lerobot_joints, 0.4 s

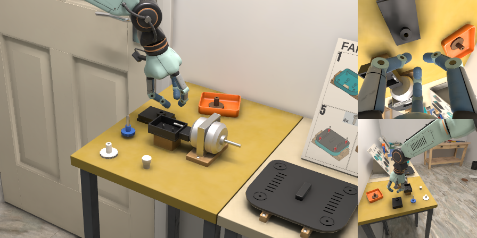R joints -55 43 73 -8 40 -4, 377 567 928, 15 27 -95, 44 84 31, 25, tips 0 -21 147, 18 10 146, -18 11 147. Torso joints 254. Camera 1320 -379 1650, -60 62 -50, 70 71 3
{"j1.pos": -54.6, "j2.pos": 43.4, "j3.pos": 73.1, "j4.pos": -7.7, "j5.pos": 40.4, "j6.pos": -4.3, "grip.pos": 18, "thumb_x.pos": 0.0, "thumb_y.pos": -20.9, "thumb_z.pos": 147.0, "index_x.pos": 18.1, "index_y.pos": 10.2, "index_z.pos": 146.2, "middle_x.pos": -17.5, "middle_y.pos": 10.6, "middle_z.pos": 146.7, "t1.pos": 253.9}

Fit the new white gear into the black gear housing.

{"j1.pos": -49.4, "j2.pos": 35.4, "j3.pos": 85.8, "j4.pos": -6.8, "j5.pos": 43.7, "j6.pos": -9.5, "grip.pos": 18, "thumb_x.pos": 0.0, "thumb_y.pos": -20.9, "thumb_z.pos": 147.1, "index_x.pos": 18.3, "index_y.pos": 10.3, "index_z.pos": 146.3, "middle_x.pos": -17.4, "middle_y.pos": 10.6, "middle_z.pos": 146.7, "t1.pos": 253.9}
